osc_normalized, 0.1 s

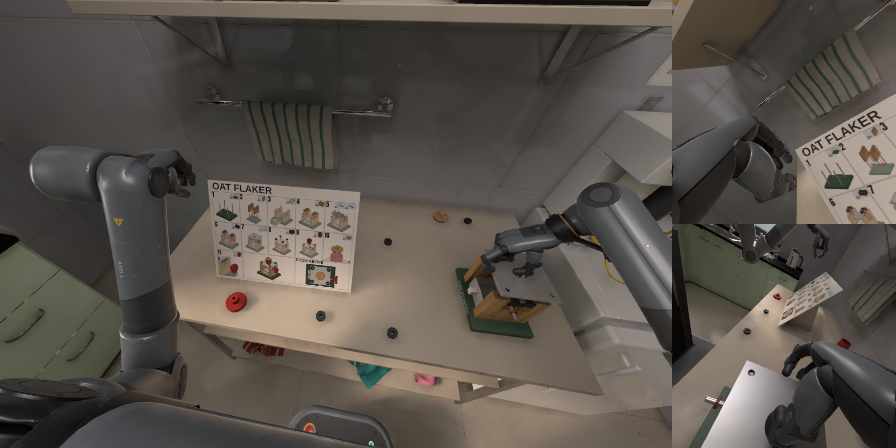R 494 -339 155, -18 0 -98, 15 99 -3, 25, tips 15 18 109, 26 74 110, 6 45 63, -14 43 57. L 499 421 317, 32 10 -94, -91 -24 -34, 14, tips 16 -31 123, 25 -62 124, 6 -62 124, -13 -40 66. Base. Camera 130 12 649, 68 11 -73, 16 -99 0

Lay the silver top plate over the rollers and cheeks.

[0.002, -0.001, -0.007, -0.004, -0.001, -0.005, 0.79, 0.000, 0.000, 0.000, 0.000, 0.000, 0.000, 0.000, 0.000, 0.000, 0.000, 0.000, 0.000, 0.002, -0.001, 0.000, 0.000, 0.000, 0.000, 0.70, 0.000, 0.000, 0.000, 0.000, 0.000, 0.000, 0.000, 0.000, 0.000, 0.000, 0.000, 0.000, 0.000, 0.000, 0.000]
